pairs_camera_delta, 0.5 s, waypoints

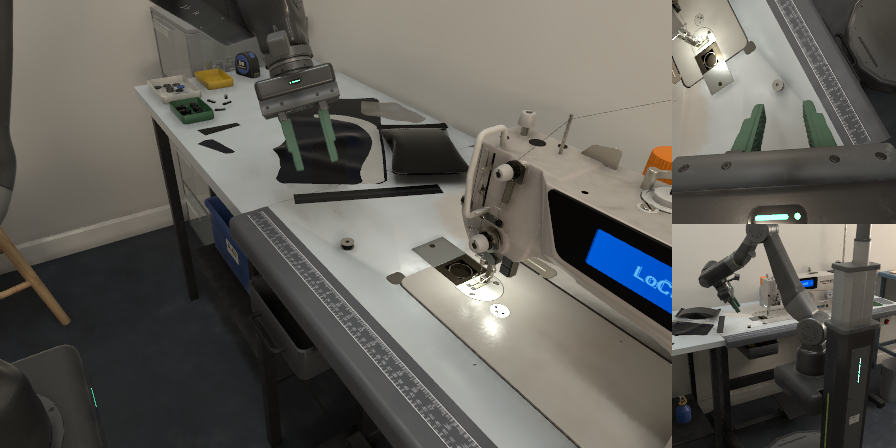R -29 -95 698, 26 96 11, -96 26 -1, 40. Camera 434, 2 -83 -56

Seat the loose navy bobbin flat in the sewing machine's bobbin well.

position x=+44 y=+81 z=-1 rotation rx=-19.2 ry=-21.6 rz=-6.2
